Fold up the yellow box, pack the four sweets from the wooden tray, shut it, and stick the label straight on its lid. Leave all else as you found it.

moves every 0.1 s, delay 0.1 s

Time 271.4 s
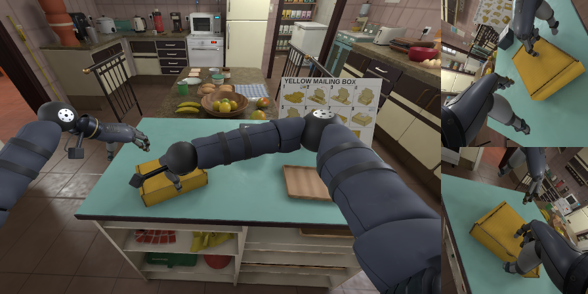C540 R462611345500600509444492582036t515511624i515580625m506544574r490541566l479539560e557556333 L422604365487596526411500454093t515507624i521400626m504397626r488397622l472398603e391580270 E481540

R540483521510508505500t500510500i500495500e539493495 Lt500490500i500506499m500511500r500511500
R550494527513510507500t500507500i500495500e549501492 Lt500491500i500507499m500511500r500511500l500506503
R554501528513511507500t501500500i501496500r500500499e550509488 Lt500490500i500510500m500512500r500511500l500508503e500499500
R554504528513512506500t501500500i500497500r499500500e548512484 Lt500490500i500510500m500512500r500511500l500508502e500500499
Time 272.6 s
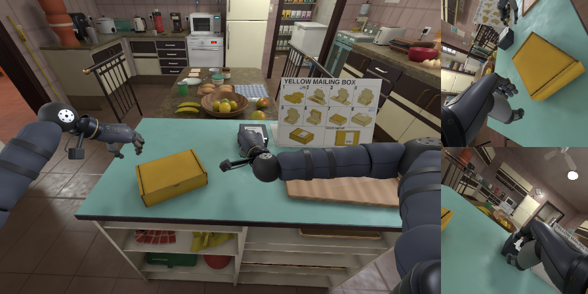C540 R522608380491578562492438578016t515525624i516569625m506544574r490540566l479539560e606566313 L422604365487596526411500454032t515477624i521430625m504429625r488427622l472426609e391580270 E481540

R536504519509508504500e512502489 Lm500499500
R522502512506505502500 Lt500501500
hold
R500500500500500500500
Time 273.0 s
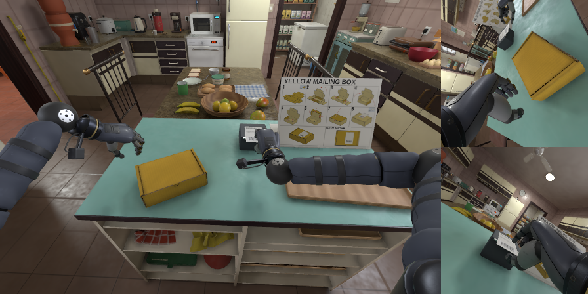C540 R534609387494570571502429571016t515525624i516569625m506544574r490540567l479539560e609566310 L421604365487596526411500454035t515478625i521429626m504428625r488427622l472426609e391580270 E481540

hold
hold
hold
hold
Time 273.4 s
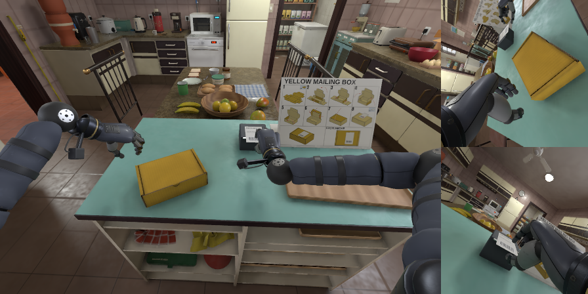C540 R535609387494571571502429571016t515525624i516569625m506544574r490540567l479539560e609566310 L421604365487596526411500454035t515478625i521429626m504428625r488427622l472426609e391580270 E481540

R500507507
R501514515
R502512518
R501505518
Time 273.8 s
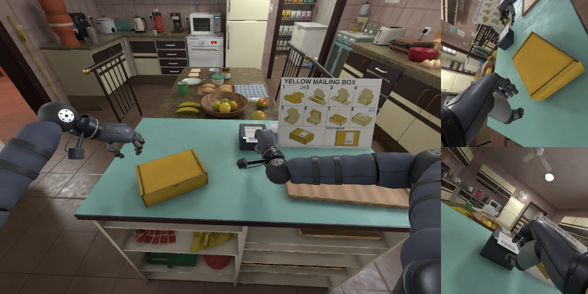C540 R535613392494571571502429571016t515525624i516569625m506544574r490540567l479539560e607568311 L422604365487596526411500454035t515478625i521429626m504428625r488427622l472426609e391580270 E481540

R501499516
R500496513
R500492509
R500490504
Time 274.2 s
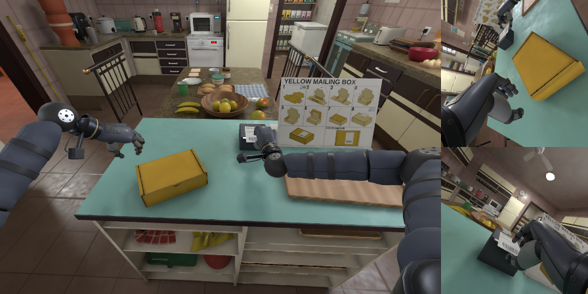C540 R535612398494571571502429571016t515525624i516569625m506544574r490540567l479539560e606568313 L422604365487596526411500454035t515478625i521429626m504428625r488427622l472426609e391580270 E481540

R500492501
hold
hold
hold
